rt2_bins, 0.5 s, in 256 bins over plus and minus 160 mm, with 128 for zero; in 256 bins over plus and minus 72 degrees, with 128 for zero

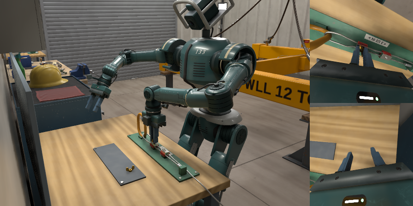R 535 -267 134, 60 13 -79, 22 -98 0, 54. L 396 73 53, 1 0 -100, -6 100 0, 12. Base. Camera 981 945 558, -54 -79 -31, -82 57 -2

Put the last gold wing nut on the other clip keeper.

0 128 128 128 128 128 128 130 128 128 128 128 128 128 172 128 128 128
